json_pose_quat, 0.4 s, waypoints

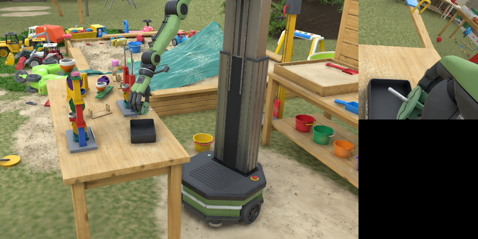R 616 20 128, 2 3 -100, 94 33 3, 38, tips 16 18 124, 20 72 125, 4 69 124, -12 79 122. Base. Camera 1552 1247 776, -62 -66 -42, -73 68 1
{"arm": {"position": [0.616, 0.020, 0.128], "rotation": [0.000, 0.579, 0.815, 0.016], "gripper": 0.038, "thumb": [0.016, 0.018, 0.124], "index": [0.020, 0.072, 0.125], "middle": [0.004, 0.069, 0.124], "ring": [-0.012, 0.079, 0.122]}, "base": [0.000, 0.000, 0.000]}

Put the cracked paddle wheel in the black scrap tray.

{"arm": {"position": [0.616, 0.021, 0.082], "rotation": [0.000, 0.579, 0.815, 0.015], "gripper": 0.023, "thumb": [0.016, 0.034, 0.122], "index": [0.020, 0.062, 0.123], "middle": [0.004, 0.067, 0.124], "ring": [-0.012, 0.074, 0.121]}}
